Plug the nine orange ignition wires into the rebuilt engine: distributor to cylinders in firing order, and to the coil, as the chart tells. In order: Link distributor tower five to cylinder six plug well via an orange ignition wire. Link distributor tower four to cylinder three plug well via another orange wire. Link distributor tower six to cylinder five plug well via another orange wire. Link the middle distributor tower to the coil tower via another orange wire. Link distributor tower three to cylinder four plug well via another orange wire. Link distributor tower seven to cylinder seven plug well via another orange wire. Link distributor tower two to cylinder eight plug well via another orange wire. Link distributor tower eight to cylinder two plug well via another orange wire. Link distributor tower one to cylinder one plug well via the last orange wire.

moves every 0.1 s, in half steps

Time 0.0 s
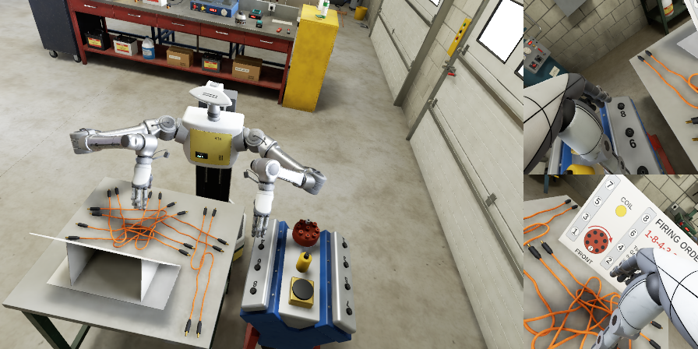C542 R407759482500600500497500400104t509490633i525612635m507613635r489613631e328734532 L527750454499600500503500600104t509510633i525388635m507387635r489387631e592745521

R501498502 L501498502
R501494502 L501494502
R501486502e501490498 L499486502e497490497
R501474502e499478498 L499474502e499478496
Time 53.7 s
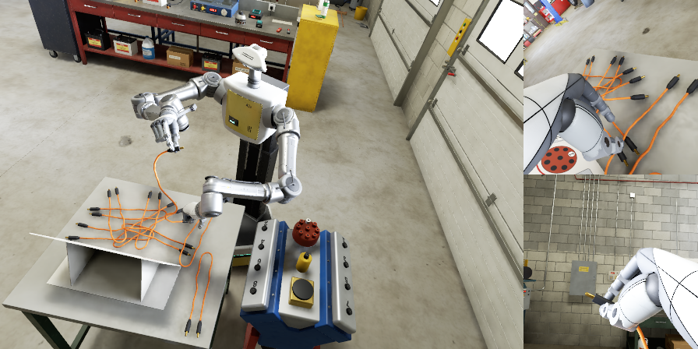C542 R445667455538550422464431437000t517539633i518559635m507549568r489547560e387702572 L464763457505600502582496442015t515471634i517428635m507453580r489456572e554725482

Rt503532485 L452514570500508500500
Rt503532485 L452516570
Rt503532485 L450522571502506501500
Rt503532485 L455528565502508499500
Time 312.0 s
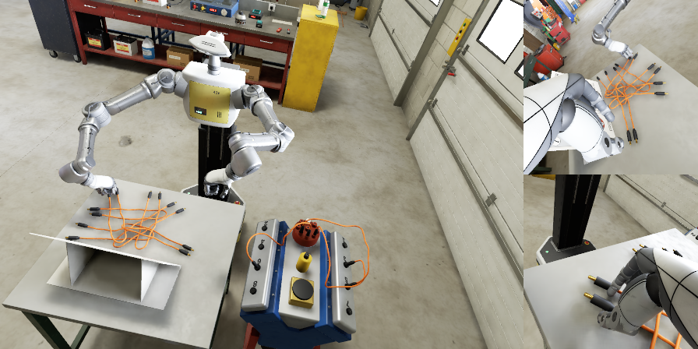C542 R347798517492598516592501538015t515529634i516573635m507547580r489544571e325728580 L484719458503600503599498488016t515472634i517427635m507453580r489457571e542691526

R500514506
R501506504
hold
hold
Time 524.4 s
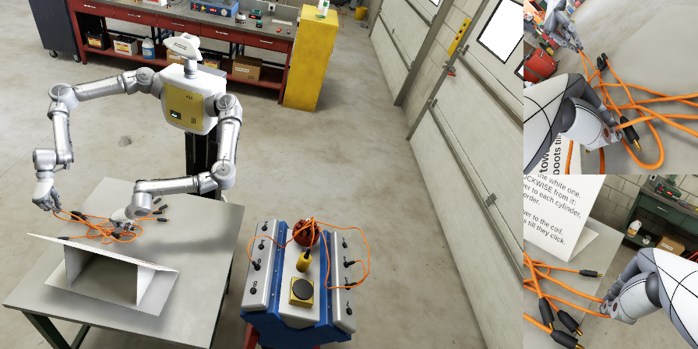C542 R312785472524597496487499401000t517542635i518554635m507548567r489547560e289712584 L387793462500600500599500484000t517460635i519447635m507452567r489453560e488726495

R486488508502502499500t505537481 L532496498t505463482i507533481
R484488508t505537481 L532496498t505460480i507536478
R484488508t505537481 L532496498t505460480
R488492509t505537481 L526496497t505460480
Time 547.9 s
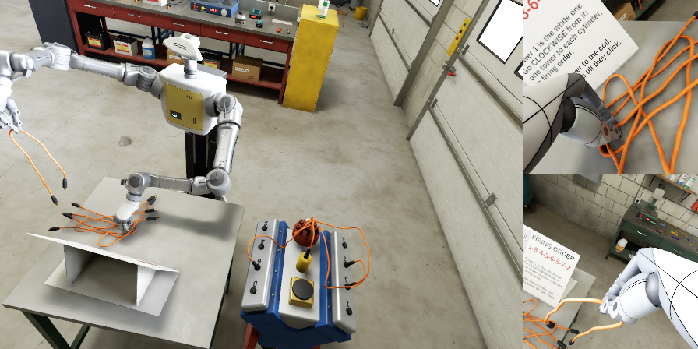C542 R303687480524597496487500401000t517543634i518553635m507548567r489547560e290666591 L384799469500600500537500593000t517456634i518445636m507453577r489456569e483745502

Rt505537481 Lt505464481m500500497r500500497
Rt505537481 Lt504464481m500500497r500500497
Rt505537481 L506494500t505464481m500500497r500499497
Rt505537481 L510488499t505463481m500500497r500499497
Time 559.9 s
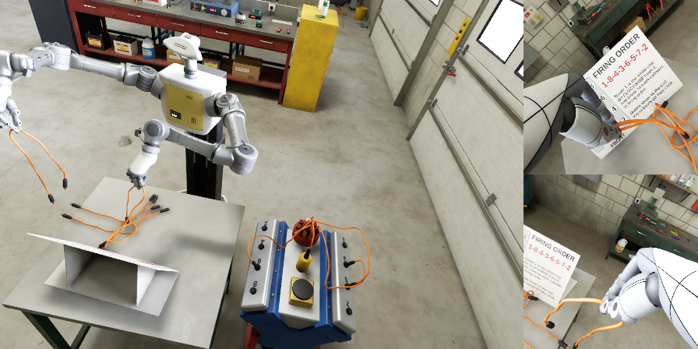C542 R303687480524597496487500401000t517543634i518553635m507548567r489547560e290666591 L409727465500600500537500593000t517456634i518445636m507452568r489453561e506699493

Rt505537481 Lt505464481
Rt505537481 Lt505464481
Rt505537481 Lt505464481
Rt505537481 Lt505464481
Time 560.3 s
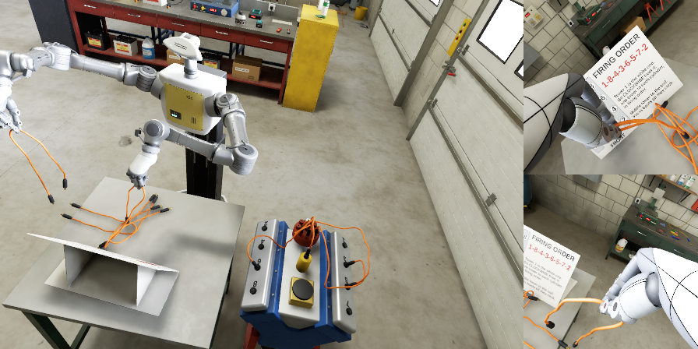C542 R303687480524597496487500401000t517543634i518553635m507548567r489547560e290666591 L409727465500600500537500593000t517456634i518445636m507452568r489453561e506699493

Rt505537481 Lt505464481
Rt505537481 Lt505464481
Rt505537481 Lt505464481
Rt505537481 Lt505464481
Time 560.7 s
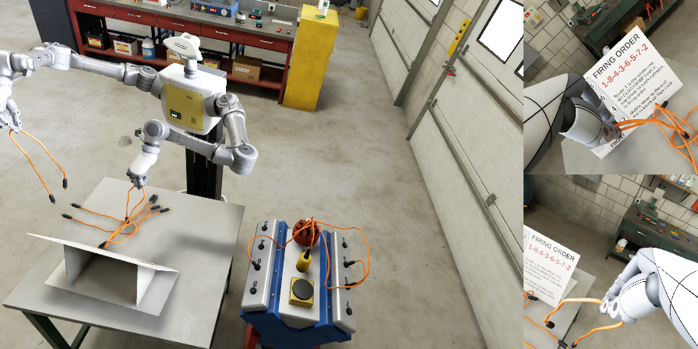C542 R303687480524597496487500401000t517543634i518553635m507548567r489547560e290666591 L409727465500600500537500593000t517456634i518445636m507452568r489453561e506699493

Rt505537481 Lt505464481
Rt505537481 Lt505464481
Rt505537481 Lt505464481
Rt505537481 Lt505464481
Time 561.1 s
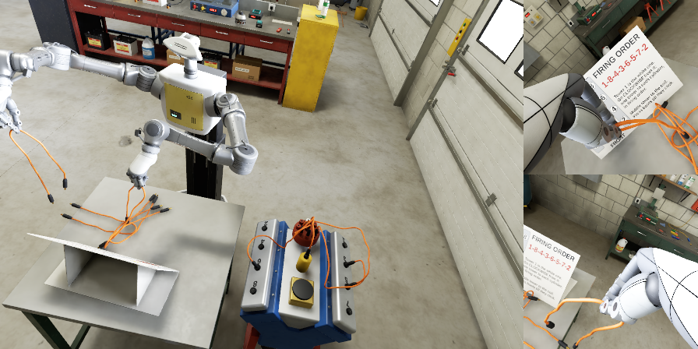C542 R303687480524597496487500401000t517543634i518553635m507548567r489547560e290666591 L409727465500600500537500593000t517456634i518445636m507452568r489453561e506699493

Rt505537481 Lt505464481
Rt505537481 Lt505464481
Rt505537481 Lt505464481
Rt505537481 Lt505464481
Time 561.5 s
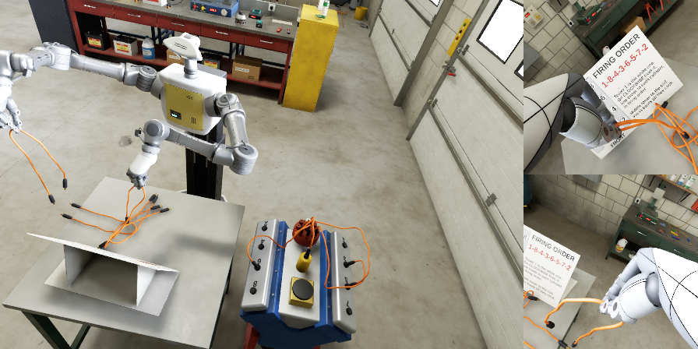C542 R303687480524597496487500401000t517543634i518553635m507548567r489547560e290666591 L409727465500600500537500593000t517456634i518445636m507452568r489453561e506699493

Rt505537481 Lt505464481
Rt505537481 Lt505464481
Rt505537481 Lt505464481
Rt505537481 Lt505464481
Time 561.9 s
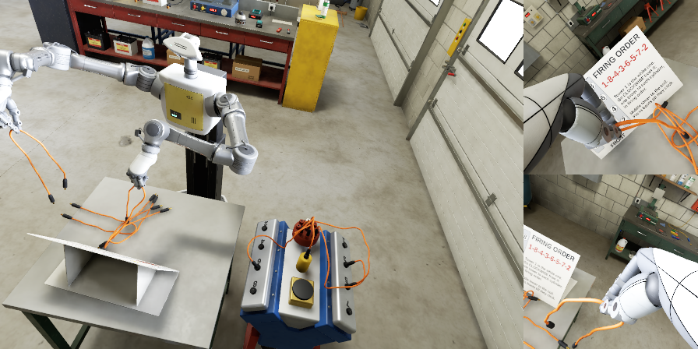C542 R303687480524597496487500401000t517543634i518553635m507548567r489547560e290666591 L409727465500600500537500593000t517456634i518445636m507452568r489453561e506699493

Rt505537481 Lt505464481
Rt505537481 Lt505464481
Rt505537481 Lt505464481
Rt505537481 Lt505464481
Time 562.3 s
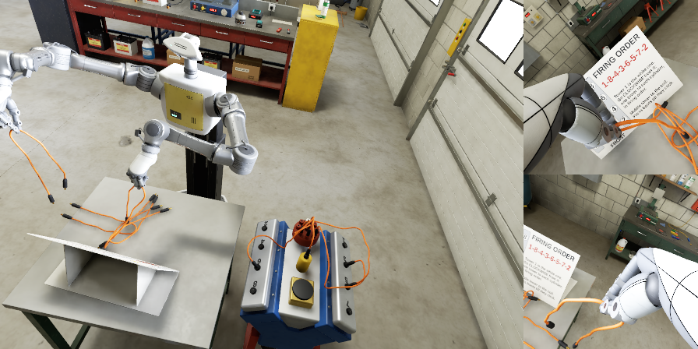C542 R303687480524597496487500401000t517543634i518553635m507548567r489547560e290666591 L409727465500600500537500593000t517456634i518445636m507452568r489453561e506699493

R505498505t505537481 Lt505464481
R510498506502498499500t505537481 Lt505464481
R515500511501496498500t505537481 Lt505464481
R521500515501492498500t505537481 Lt505464481
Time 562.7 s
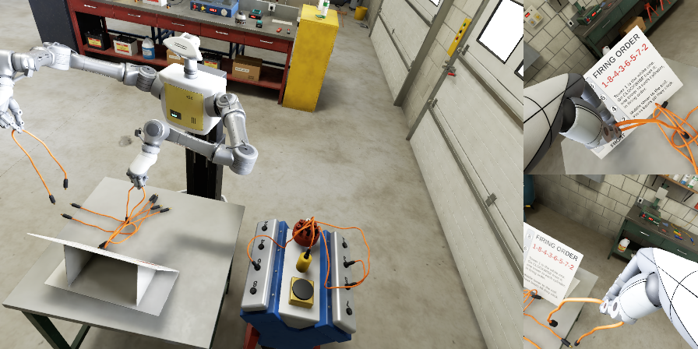C542 R305687481525597498489501401000t517543634i518553635m507548567r489547560e290666592 L409727465500600500537500593000t517456634i518445636m507452568r489453561e506699493

R524502521503490495500t505537481 Lt505464481
R529504523505488495500t505537481 Lt505464481
R534506528504486493500t505537481e499498504 Lt505464481
R542506533506484492500t505537481 Lt505464481
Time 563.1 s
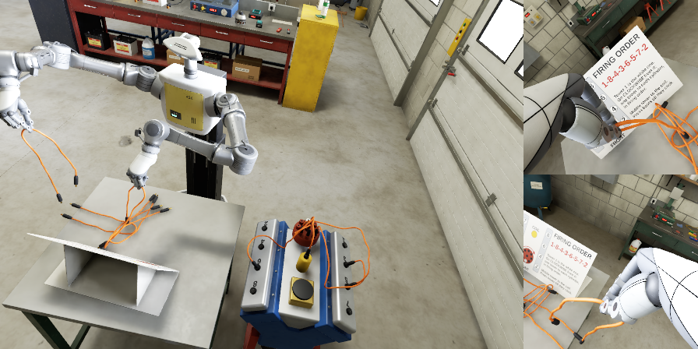C542 R311689486528596503498504400000t517543634i518553635m507548567r489547560e289666594 L409727465500600500537500593000t517456634i518445636m507452568r489453561e506699493

R547506537506482492500t505537481 Lt505464481
R554508540508480490500t505537481 Lt505464481
R556510541508480490500t505537481 Lt505464481
R557510543508478490500t505537481 Lt505464481
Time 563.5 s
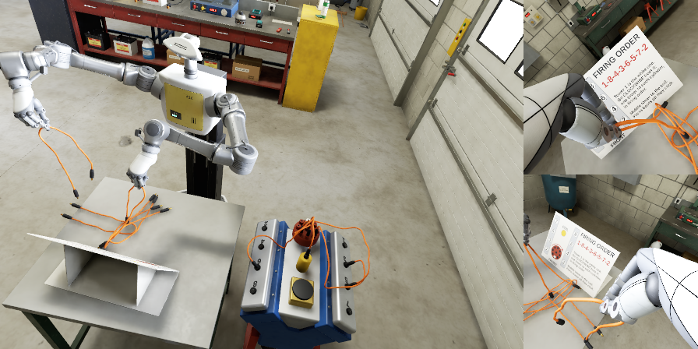C542 R321691494533594512512508401000t517543634i518553635m507548567r489547560e288667597 L409727465500600500537500593000t517456634i518445636m507452568r489453561e506699493

R557512545508478490500t505537481 Lt505464481
R557512545508480490500t505537481 Lt505464481
R555514546508482490500t505537481 Lt505464481
R553516544508484492500t505537481 Lt505464481
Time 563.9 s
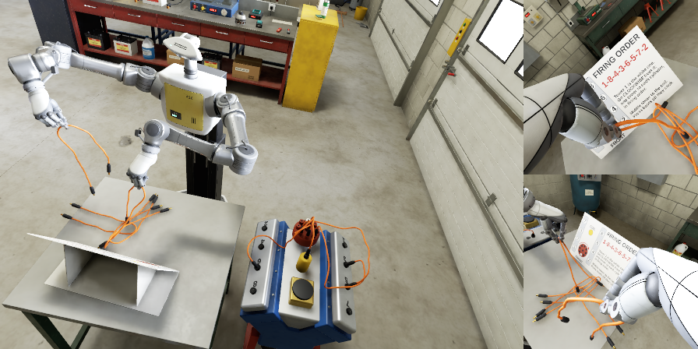C542 R332694504537591521526512404000t517543634i518553635m507548567r489547560e286668600 L409727465500600500537500593000t517456634i518445636m507452568r489453561e506700493

R550518541506486492500t505537481e498500507 Lt505464481
R547516539505490495500t505537481e497500511 Lt505464481
R545516540503492495500t505537481 Lt505464481
R544520540503494497500t505537481 Lt505464481
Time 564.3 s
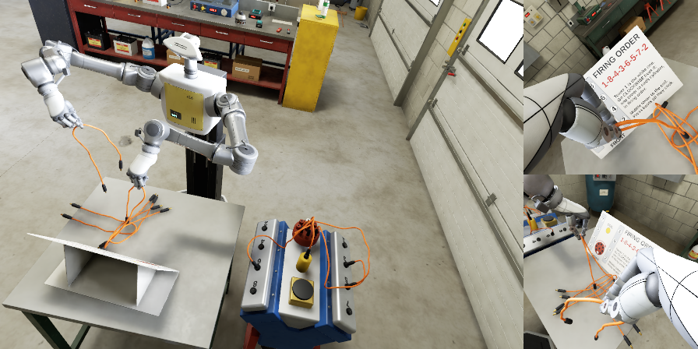C542 R341697511538589526533514407000t517543634i518553635m507548567r489547560e285669604 L409727465500600500537500593000t517456634i518445636m507452568r489453561e506699493

R541522539501496498500t505537481 L502498501t505464481
R538524536t505537481 Lt505464481
R533528533t505537481 Lt505464481
R530532529t505537481 Lt505464481
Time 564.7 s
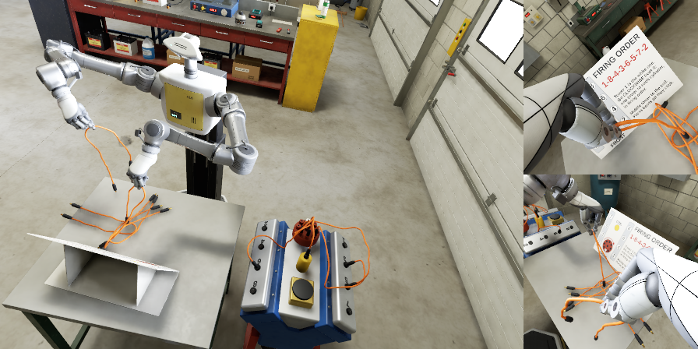C542 R349704520538589527535514407000t517543634i518553635m507548567r489547560e284670608 L409727465500600500537500593000t517456634i518445636m507452568r489453561e506699493

R527534524t505537481 Lt505464481
R523536517t505537481 Lt505464481
R519536508500500500500t505537481 Lt505464481
R515536496501502502500t505537481 Lt505464481
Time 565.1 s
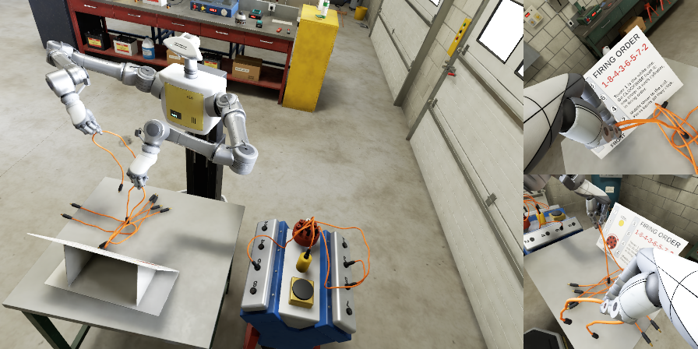C542 R353712522538589527534514407000t517543634i518553635m507548567r489547560e283672610 L409727465500600500537500593000t517456634i518445636m507452568r489453561e506699493

R511534485499504504500t505537481 Lt505464481
R506534476497506505500t505537481e503510472 Lt505464481
R502532467497506505500t505537481e504508468 Lt505464481
R498532459498506507500t505537481 Lt505464481
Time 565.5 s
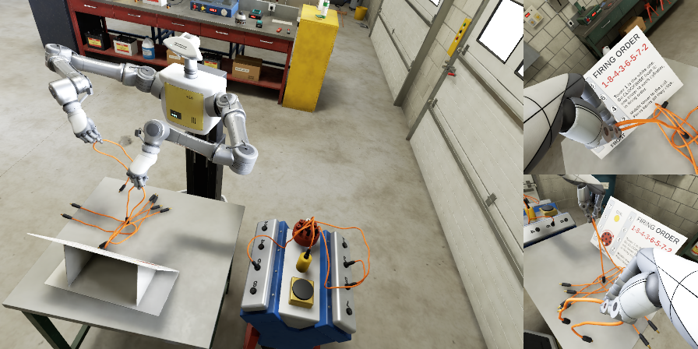C542 R353719516536590525530514406000t517543634i518553635m507548567r489547560e283674605 L409727465500600500537500593000t517456634i518445636m507452568r489453561e506699493

R495530450496508509500t505537481 Lt505464481
R494528444496510509500t505537481 Lt505464481
R495524439494510510500t505537481 Lt505464481
R494526437494512510500t505537481 Lt505464481
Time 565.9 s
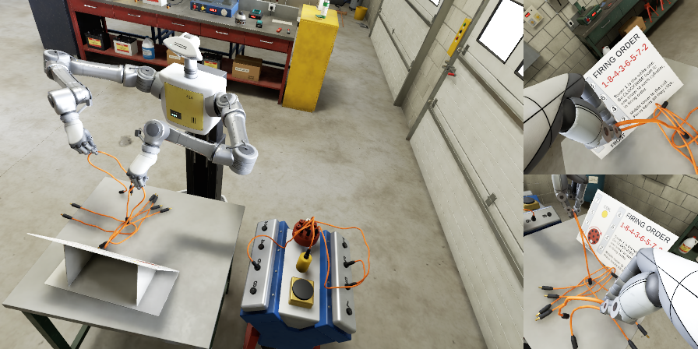C542 R352725503531593521524514404000t517543634i518553635m507548567r489547560e285677596 L409727465500600500537500593000t517456634i518445636m507452568r489453561e506699493

R492528438494512510500t505537481 Lt505464481
R492532438494512510500t505537481 Lt505464481
R493536442494512510500t505537481e518516450 Lt505464481
R494538444494512510500t505537481 Lt505464481
